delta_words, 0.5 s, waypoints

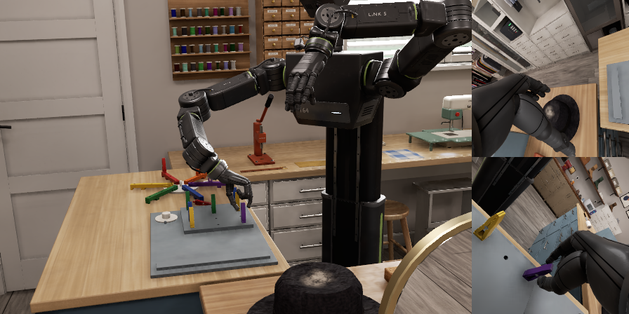R 2 486 1352, 15 98 -16, 98 -13 16, 12, tips 12 22 104, 13 57 105, 6 37 62, -9 33 55, -18 33 50. L 144 162 1120, 0 100 0, 63 0 77, 81, tips 13 10 103, 18 -89 104, 3 -90 105, -11 -90 102, -24 -88 86. Base. Camera 557, -1 24 97, 100 4 0

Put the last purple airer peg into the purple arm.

R right 1 down 9 tipaway 0t500500500i500499500m500500500r500500500l500500500 L right 0 B500500500
